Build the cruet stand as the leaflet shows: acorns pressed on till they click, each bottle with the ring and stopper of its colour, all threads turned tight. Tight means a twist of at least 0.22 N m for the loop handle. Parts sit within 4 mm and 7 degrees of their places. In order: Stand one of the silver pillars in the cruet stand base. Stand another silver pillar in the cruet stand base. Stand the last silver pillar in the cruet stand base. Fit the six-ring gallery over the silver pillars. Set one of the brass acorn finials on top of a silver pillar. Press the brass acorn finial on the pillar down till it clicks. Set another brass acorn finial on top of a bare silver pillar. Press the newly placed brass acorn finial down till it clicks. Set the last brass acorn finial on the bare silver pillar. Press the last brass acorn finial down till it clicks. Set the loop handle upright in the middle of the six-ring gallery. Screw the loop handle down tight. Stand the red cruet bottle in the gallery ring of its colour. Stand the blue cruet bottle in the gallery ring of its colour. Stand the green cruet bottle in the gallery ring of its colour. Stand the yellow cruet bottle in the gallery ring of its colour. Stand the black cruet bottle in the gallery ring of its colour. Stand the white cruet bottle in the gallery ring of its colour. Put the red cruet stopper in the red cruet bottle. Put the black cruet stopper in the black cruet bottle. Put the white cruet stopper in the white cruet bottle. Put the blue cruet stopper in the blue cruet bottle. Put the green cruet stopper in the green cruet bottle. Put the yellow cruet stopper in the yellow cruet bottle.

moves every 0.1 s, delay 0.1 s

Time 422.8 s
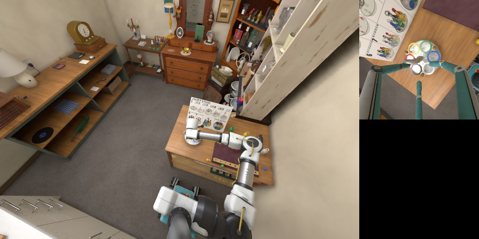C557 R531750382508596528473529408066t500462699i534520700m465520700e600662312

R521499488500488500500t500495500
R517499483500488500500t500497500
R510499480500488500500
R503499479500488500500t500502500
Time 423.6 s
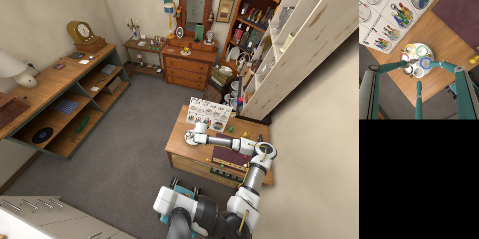C557 R535750374500596529498529404069t500457700i534520700m465520700e610661304

R486499510500487500500
R491500516500487500500
R498500519500487500500
R505499519500487500500t500497501
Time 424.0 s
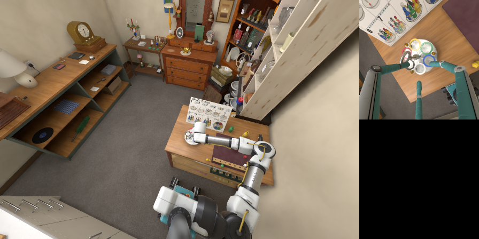C557 R531750378495596529514529405064t500465699i534520700m465520700e608660306

R513499517501487499500t500495501e506496495
R519499513501487500500t500494501e511494492
R523499507500487500500t500494501
R524500502500489500500t500494501
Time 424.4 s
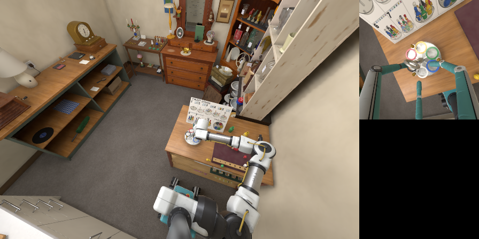C557 R536750382491595528529530409067t500460700i534520700m465520700e611658304

R518498500500492500500t500497500
hold
Rt500502500
Rt500503500
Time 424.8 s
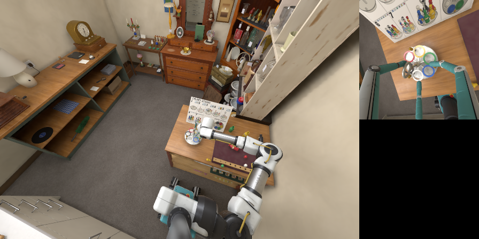C557 R540749382488595527536530411070t500455700i534520700m465520700e613657302

R500499499t500504500
Rt500504499
Rt500504499
Rt500504499
